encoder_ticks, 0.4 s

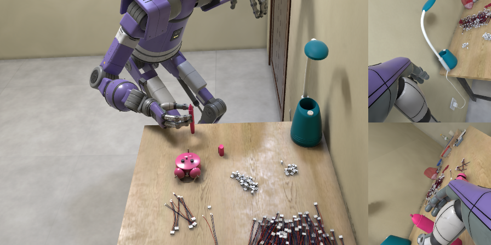R joints 11 32 26 120 79 -16 52, 505 -342 82, 72 69 2, 69 -72 -1, 43, tips 15 18 124, 23 76 126, 6 75 125, -10 40 63. L joints 157 21 -75 108 88 -104 86, 454 -15 313, 0 0 -100, -100 0 0, 96, tips 15 12 123, 21 -106 124, 4 -106 125, -13 -107 122. Torso joints 248. Camera 1414 -1057 913, -64 49 -60, 65 75 -9
2178,2407,2342,3416,2951,1866,2639,43,15,18,124,23,76,126,6,75,125,-10,40,63,3839,2285,1197,3280,3049,862,3031,96,15,12,123,21,-106,124,4,-106,125,-13,-107,122,248

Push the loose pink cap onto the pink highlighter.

2164,2416,2349,3416,2983,1873,2617,43,15,18,125,23,76,126,6,75,125,-10,40,66,3839,2285,1197,3280,3049,862,3032,96,15,12,123,21,-106,124,4,-106,125,-13,-107,122,248
